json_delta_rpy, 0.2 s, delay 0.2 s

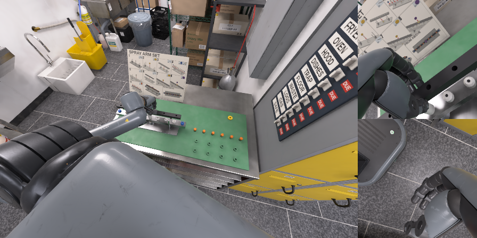R 13 -337 701, -78 0 -62, 62 1 -78, 32, tips 17 23 124, 26 71 125, 6 71 124, -15 71 121. L 405 385 1034, 0 4 -100, -95 -31 -1, 17, tips 17 -29 123, 25 -62 125, 6 -62 124, -14 -43 56. Base. Head 31 57. Camera 110 35 1620, 46 27 -84, 51 -86 0

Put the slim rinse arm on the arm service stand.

{"right": {"grip": 0.32}, "left": {"position": {"x": 0.1, "y": 0.1, "z": -8.6}, "grip": 0.02}}
